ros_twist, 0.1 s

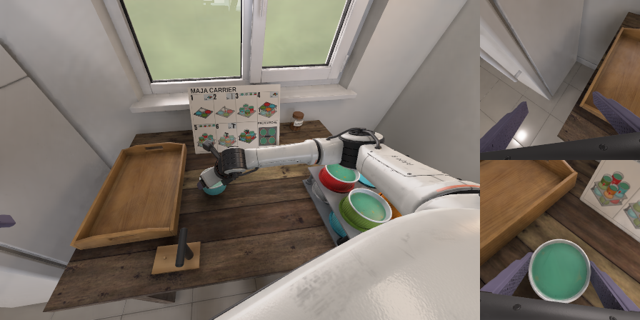R 547 -95 38, 54 16 -83, 29 -96 0, 104. L 434 404 232, 48 21 -85, 39 -92 0, 128. Base. Camera 144 -33 547, 64 -29 -72, -41 -91 0

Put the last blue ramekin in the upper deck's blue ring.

right_twist: {linear: {x: -0.001, y: 0.001, z: 0.090}, angular: {x: 0.00, y: 0.00, z: 0.00}}
right_gripper: {position: 0.091}
left_twist: {linear: {x: 0.000, y: 0.000, z: 0.000}, angular: {x: 0.00, y: 0.00, z: 0.00}}
left_gripper: {position: 0.128}
cmd_vel: {linear: {x: 0.000, y: 0.000}, angular: {z: 0.00}}
